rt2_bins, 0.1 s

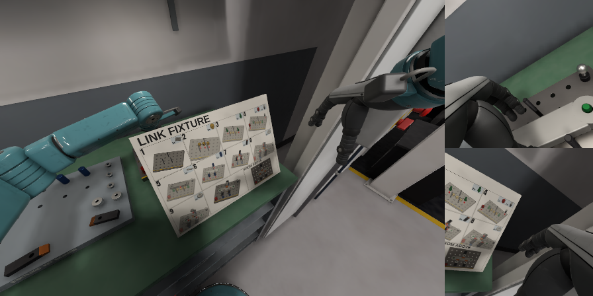R 405 -208 278, 0 0 -100, 100 0 0, 96, tips 15 -12 123, 21 106 124, 4 106 125. L 606 269 83, 5 -8 -100, -67 -74 2, 51, tips 15 -13 124, 22 -79 126, 4 -80 125. Base. Camera 162 2 476, 72 2 -69, 3 -100 0

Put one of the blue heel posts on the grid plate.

0 128 128 128 128 128 128 0 128 128 128 128 128 128 128 128 128 123 136 138 130 128 119 120 128 128 128 128 128 128 128 128 128 128 128 128
